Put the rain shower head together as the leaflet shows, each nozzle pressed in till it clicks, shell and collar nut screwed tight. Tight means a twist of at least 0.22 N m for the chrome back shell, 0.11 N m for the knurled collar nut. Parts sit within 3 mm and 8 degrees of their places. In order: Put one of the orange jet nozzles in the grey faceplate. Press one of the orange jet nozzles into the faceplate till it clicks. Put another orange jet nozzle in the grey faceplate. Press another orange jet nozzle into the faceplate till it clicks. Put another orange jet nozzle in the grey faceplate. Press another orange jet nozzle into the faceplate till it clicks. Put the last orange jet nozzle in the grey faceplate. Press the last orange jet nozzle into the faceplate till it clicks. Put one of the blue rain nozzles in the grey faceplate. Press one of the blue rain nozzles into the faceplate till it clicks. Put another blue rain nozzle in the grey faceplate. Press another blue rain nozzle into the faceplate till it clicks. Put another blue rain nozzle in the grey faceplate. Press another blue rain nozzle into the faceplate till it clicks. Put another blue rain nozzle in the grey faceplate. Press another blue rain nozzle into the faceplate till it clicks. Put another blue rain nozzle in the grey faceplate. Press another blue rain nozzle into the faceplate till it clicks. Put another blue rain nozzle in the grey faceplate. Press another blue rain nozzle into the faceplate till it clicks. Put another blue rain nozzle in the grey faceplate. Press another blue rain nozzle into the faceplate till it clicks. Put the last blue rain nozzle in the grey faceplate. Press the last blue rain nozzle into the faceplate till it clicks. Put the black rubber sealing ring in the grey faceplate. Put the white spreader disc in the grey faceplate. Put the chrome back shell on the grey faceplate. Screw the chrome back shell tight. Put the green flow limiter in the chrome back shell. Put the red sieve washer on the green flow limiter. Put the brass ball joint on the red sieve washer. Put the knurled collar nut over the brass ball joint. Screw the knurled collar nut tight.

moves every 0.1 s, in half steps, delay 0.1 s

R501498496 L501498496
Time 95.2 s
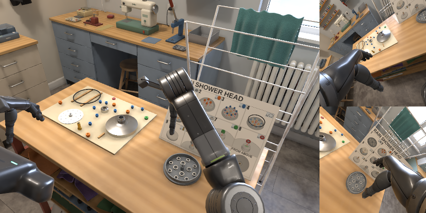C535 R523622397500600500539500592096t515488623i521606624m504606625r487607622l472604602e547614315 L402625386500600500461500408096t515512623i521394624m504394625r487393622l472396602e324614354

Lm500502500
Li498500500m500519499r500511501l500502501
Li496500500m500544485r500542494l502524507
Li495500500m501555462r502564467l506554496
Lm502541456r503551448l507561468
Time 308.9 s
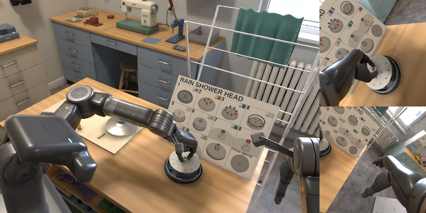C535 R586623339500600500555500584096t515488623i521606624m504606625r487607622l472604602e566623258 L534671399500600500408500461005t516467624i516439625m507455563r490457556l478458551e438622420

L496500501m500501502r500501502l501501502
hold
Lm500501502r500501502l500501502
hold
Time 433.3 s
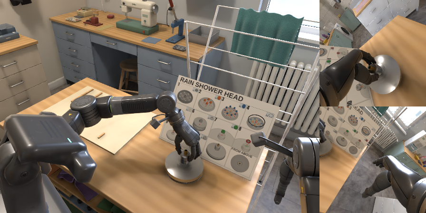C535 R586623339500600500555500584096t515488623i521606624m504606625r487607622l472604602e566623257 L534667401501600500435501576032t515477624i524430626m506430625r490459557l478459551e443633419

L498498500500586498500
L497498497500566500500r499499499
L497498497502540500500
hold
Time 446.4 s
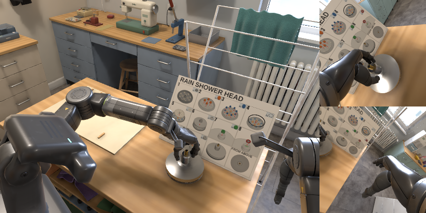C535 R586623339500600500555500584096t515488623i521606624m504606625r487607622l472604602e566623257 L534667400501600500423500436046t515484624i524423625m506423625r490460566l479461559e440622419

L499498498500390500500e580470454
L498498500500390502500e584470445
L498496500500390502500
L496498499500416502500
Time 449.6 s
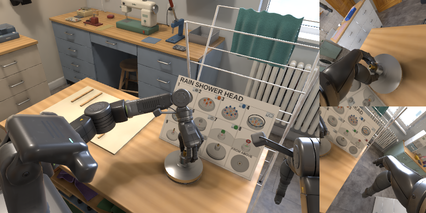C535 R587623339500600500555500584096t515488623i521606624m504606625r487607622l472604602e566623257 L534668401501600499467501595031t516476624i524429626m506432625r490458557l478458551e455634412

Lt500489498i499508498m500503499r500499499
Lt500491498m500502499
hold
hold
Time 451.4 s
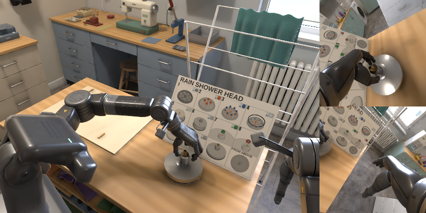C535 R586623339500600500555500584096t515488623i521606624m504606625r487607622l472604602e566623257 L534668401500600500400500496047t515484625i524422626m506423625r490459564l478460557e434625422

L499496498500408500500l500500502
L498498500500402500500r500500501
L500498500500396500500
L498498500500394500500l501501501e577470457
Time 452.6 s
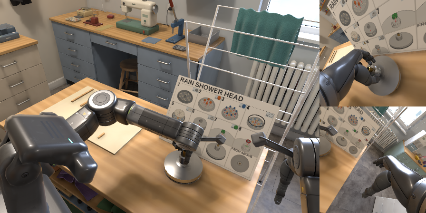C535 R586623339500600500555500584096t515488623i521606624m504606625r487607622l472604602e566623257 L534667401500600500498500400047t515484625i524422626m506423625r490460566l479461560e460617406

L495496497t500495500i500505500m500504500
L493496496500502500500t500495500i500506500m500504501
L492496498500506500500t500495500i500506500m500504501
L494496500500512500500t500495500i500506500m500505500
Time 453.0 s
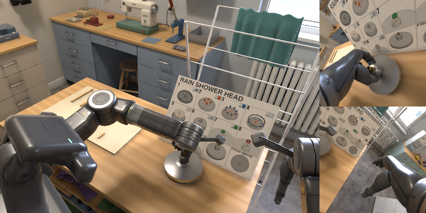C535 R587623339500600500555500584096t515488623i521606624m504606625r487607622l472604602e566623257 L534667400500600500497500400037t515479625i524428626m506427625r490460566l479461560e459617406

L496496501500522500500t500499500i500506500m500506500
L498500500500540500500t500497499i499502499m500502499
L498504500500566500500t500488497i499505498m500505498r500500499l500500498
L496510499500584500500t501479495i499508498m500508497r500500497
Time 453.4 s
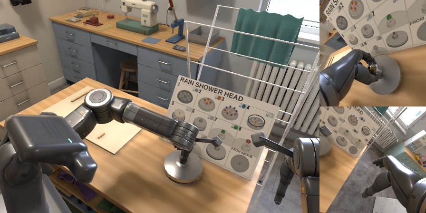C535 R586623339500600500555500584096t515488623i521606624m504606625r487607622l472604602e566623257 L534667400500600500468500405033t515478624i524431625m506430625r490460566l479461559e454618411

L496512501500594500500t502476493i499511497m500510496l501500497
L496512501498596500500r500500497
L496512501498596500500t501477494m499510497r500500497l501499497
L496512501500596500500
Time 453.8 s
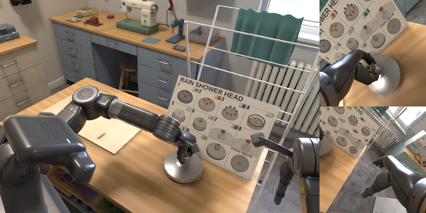C535 R586623339500600500555500584096t515488623i521606624m504606625r487607622l472604602e566623257 L534668400500600500420500439031t516477624i524432625m506431625r490460562l479461557e440623419

L498512501500598500500r500500497l500500498
L497512503500596500500m500510497r500500497l500500498
L497512503500592500500
L499512504500572500500r499499498l500499498
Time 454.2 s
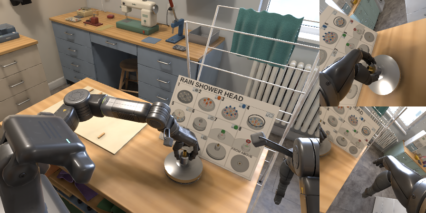C535 R586623339500600500555500584096t515488623i521606624m504606625r487607622l472604602e566623257 L533668400501600501400501504031t516477624i524432625m506431625r491460559l479460554e434629422

L499512504498554500500
L498512501500544502500
L498512501500540502500t500477494r500499498l500499499
L498510501500540502500
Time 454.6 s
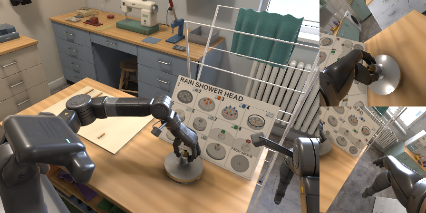C535 R586623339500600500555500584096t515488623i521606624m504606625r487607622l472604602e566623257 L533668400501600501409501542031t516477624i524432625m506431625r490459558l479460552e437634422

L498512501500540502500
L498512501500542502500r500498499l500499499
L500512502500540502500
L500512502500540502500
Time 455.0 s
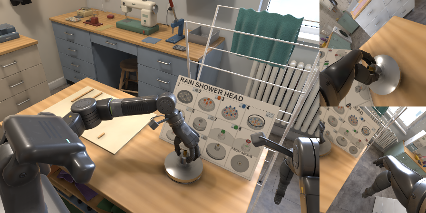C535 R586623339500600500555500584096t515488623i521606624m504606625r487607622l472604602e566623257 L533668400501600500425501566031t516477624i524432625m506431625r490457556l478458551e442636419

L498512501500540502500
L498512500500540502500
L498512500500542502500
L498510500500542502500
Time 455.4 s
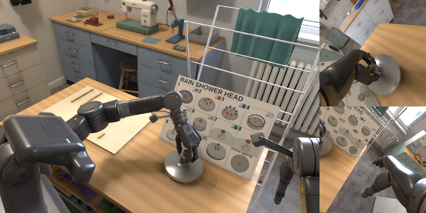C535 R586623339500600500555500584096t515488623i521606624m504606625r487607622l472604602e566623257 L533668400502600500447501585031t516477624i524433625m506431625r490457556l478458551e449637416

L498510500500540502500
L500512500501540502500
L500510500501538502500t499477494m500509498
L498510500500526502500
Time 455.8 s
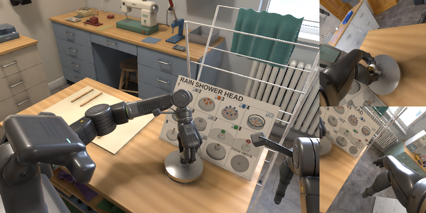C535 R586623339500600500555500584096t515488623i521606624m504606625r487607622l472604602e566623257 L533668400502600500473500596031t516477624i524432625m506431625r490457556l478458551e458635410

hold
hold
hold
L499506498501498502500t500488498i499505499m500505499
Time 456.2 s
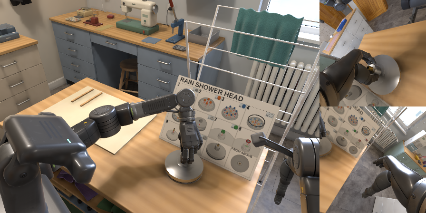C535 R586623339500600500555500584096t515488623i521606624m504606625r487607622l472604602e566623257 L533668400502600499481501598031t515477624i524432625m506431625r490457556l478458551e459635410

L499500498500496502500t501500500i500500501m500501500
L498498500500494500500t500501500i500499500m500499500
L498496500500492500500t500501500i500498500m500498500
L496496499500480502500t500501500i500498500m500498500
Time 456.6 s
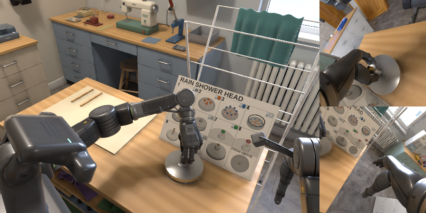C535 R587623339500600500555500584096t515488623i521606624m504606625r487607622l472604602e566623257 L534668400501600500478500598034t515479624i524431625m506429625r490457556l478458551e458635410

L496496499498464501500t500502500i500497500m500497500
L496498499498434500500t500505500i500494500m500495500r500502504l500502503e438508540
L496498499500408500500t500504500i500494500m500495500l500501503
L496496501498396500500r500502507l501502506
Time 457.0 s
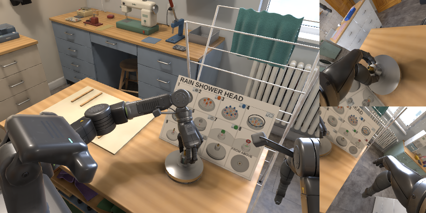C535 R587623339500600500555500584096t515488623i521606624m504606625r487607622l472604602e566623257 L534668400500600500445500584042t515483624i524426625m506425625r490458557l478459552e446636418

L496496499498396500500i499498500r500500504l501500504
L498498500498400500500r500500504l500500503
L499498498498404500500l500500502e462464511
L499498498498404500500r500500502e487470503
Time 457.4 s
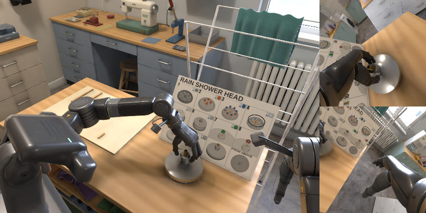C535 R586623339500600500555500584096t515488623i521606624m504606625r487607622l472604602e566623257 L533668401500600500403500526046t515484624i524423625m506423625r490459563l478460557e434632422

L499496498498406500500r500500502e509488496
L499498498499418498500l500500501
L500496500499452498500r500501501
L498498501r500501501l500501501
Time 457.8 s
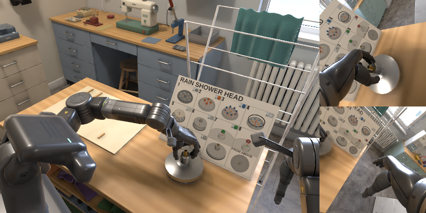C535 R586623339500600500555500584096t515488623i521606624m504606625r487607622l472604602e566623257 L533667400502600499406501466047t515484624i523423625m506423625r490459565l478460559e436630422

hold
Ll501501501
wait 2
L499500498
hold
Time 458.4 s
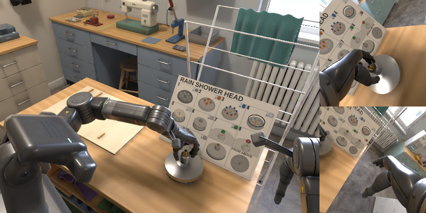C535 R586623339500600500555500584096t515488623i521606624m504606625r487607622l472604602e566623257 L533667400502600499407501464047t515484624i523423625m506423625r490460566l479461560e436630421

hold
hold
Lt500495500i500504500m500505500
L498496501500502500500i500505500
L500494502500504500500t500495500m500505500
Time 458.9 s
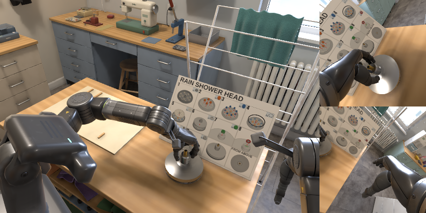C535 R586623339500600500555500584096t515488623i521606624m504606625r487607622l472604602e566623257 L534668400501600499406501465040t515481624i523426625m506426626r490460566l479461560e436630421

L500494502500504500500t500496500i500505500m500506500
L500496500500510500500t500496500i500505500
L498498500500524500500t500496500m500501500
L498502500500536500500i500501500m500503499
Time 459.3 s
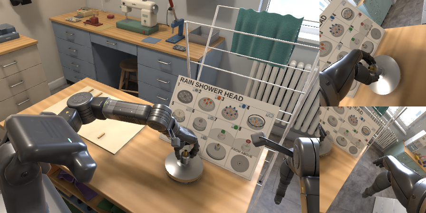C535 R586623339500600500555500584096t515488623i521606624m504606625r487607622l472604602e566623257 L534667400501600499404501473034t515479625i524431625m506429626r490460566l479461560e436630422

L496506501500540500500t501488497i500504499m500507497r500500498l500499498
L498510501500540498500t501481495i499507498m500510496r500500497l501500497
L498510501500540498500t501478493i499510497m499511496
L498508501502540500500t500478494i499509498r500500497l501500497
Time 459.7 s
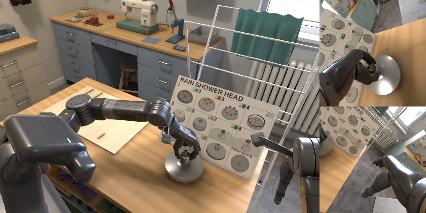C535 R586623339500600500555500584096t515488623i521606624m504606625r487607622l472604602e566623257 L534668400501600499400502502031t516477624i524432625m506430625r490460564l479461557e434634422

L498510501502540500500r500500497
L498510501500540500500m500510497l500500498
L500510502500540500500r500500497l500500498
L500512502500540502500
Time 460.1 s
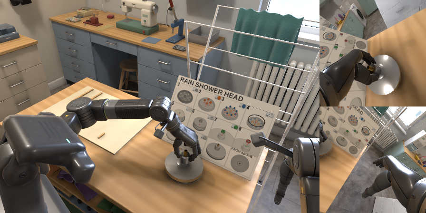C535 R586623339500600500555500584096t515488623i521606624m504606625r487607622l472604602e566623257 L534668400502600499406502534031t517477624i524432625m506431625r491460560l479461554e436636422

L500512502500540502500t499479494r500500497l500499498
L498512500502542500500
L498512500502542500500
L498510500500538500500t496479494r499499499l500499498
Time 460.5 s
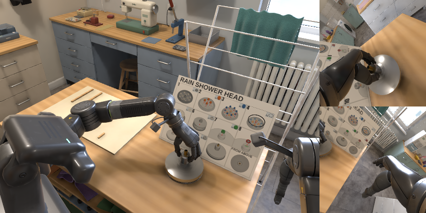C535 R586623339500600500555500584096t515488623i521606624m504606625r487607622l472604602e566623257 L534668400501600499419502559030t519477624i524431625m506431624r491460558l479460553e440639420

L498510500500526502500
L498512500501518502500
L498510500502516500500t494479495r500499499l500499499
L498510500500514500500
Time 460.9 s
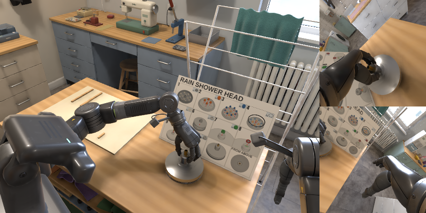C535 R586623339500600500555500584096t515488623i521606624m504606625r487607622l472604602e566623257 L534668400502600500428502569030t519477624i524431625m505431624r490459557l478458551e443639419

L498512500500514502500
L498498500500500500500t494479494m501508498r500498499
hold
hold
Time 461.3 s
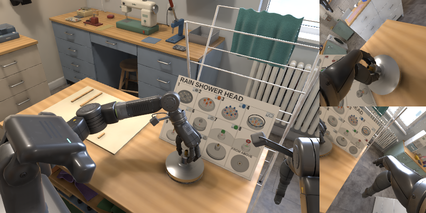C535 R587623339500600500555500584096t515488623i521606624m504606625r487607622l472604602e566623257 L534668400502600499429502570031t514476624i524432625m506430625r490457556l478458550e444639419

Lm500511497
hold
Lt499482495i499508498m500510497
L498500500501496502500t499492498i499504499m500505499
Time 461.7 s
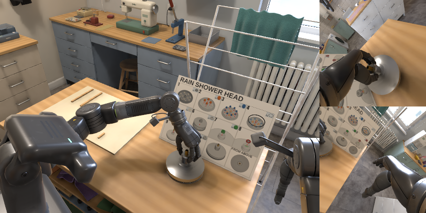C535 R586623339500600500555500584096t515488623i521606624m504606625r487607622l472604602e566623257 L534668400502600499428502570031t514476624i524432625m506430625r490457556l478458550e444639419

L498500500501490504500t500501500i500499500m500499500
L496500499501488502500
L496498501500490502500t500501500i500498500m500498500
L498498501500492500500t501502500i500498500m500498500
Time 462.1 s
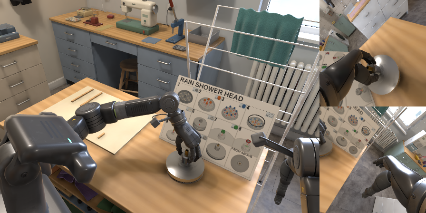C535 R586623339500600500555500584096t515488623i521606624m504606625r487607622l472604602e566623257 L534668400500600500424500565035t513478624i524430625m507427626r490457556l478458550e443639419

L498496501500494500500t500504500i500496500m500497500
L498488500t501509500i500490500m500491500r500502504l500502504
L496478499t501514500i500485500m500487500r500501504l500501503
L498460500t501517500i500482500m500484499r500502507l501502506
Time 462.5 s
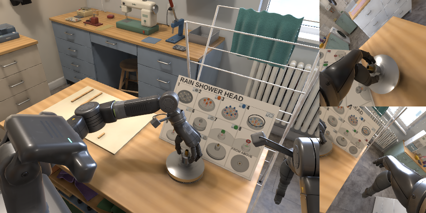C535 R586623339500600500555500584096t515488623i521606624m504606625r487607622l472604602e566623257 L534666400500600500422500562052t514486624i524420625m507418626r490459559l478460553e443638419

L498444500500502500500t501517500i500483500m500485500l501501503
L491422504r500500504l500500502
L483408512500504500500r500500502l500500502e505448495
L463412532r500500502
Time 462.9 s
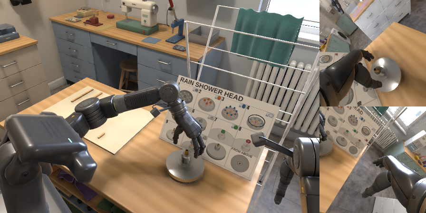C535 R586623339500600500555500584096t515488623i521606624m504606625r487607622l472604602e566623257 L533652402500600500423500564085t515503624i524403625m507404626r490459564l478460557e444630418

L440432551500504500500
L424458565r500500502l500500502
L418476572500504500500
L426488566e444496517
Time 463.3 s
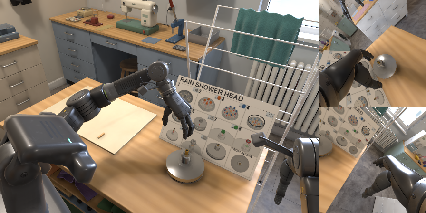C535 R586623339500600500555500584096t515488623i521606624m504606625r487607622l472604602e566623257 L519642414500600500424500566085t515504624i524403625m507404626r490459566l478461559e435627422

L437492552500504500500e458500512
L453494540e471500507
L466496527
L480498514
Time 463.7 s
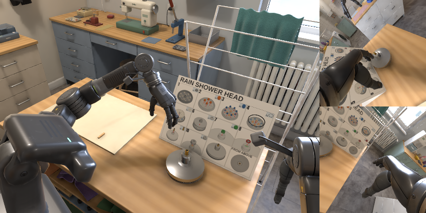C535 R586623339500600500555500584096t515488623i521606624m504606625r487607622l472604602e566622257 L509641423500600500426500567085t515504624i524403625m507404626r490459566l478460559e427627424

hold
hold
hold
hold
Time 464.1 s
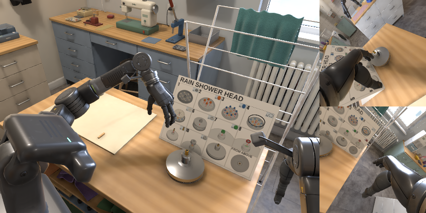C535 R586623339500600500555500584096t515488623i521606624m504606625r487607622l472604602e566622257 L508641424500600500426500567085t515504624i524403625m507404626r490459566l478460559e426627424

hold
hold
hold
hold
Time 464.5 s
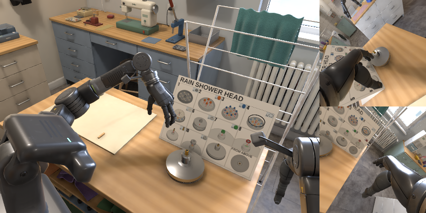C535 R586623339500600500555500584096t515488623i521606624m504606625r487607622l472604602e566622257 L508641424500600500426500567085t515504624i524403625m507404626r490459566l478460559e426627424

hold
hold
hold
hold
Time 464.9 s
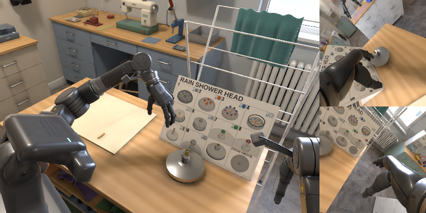C535 R586623339500600500555500584096t515488623i521606624m504606625r487607622l472604602e566622257 L508641424500600500426500567085t515504624i524403625m507404626r490459566l478460559e426627424

done
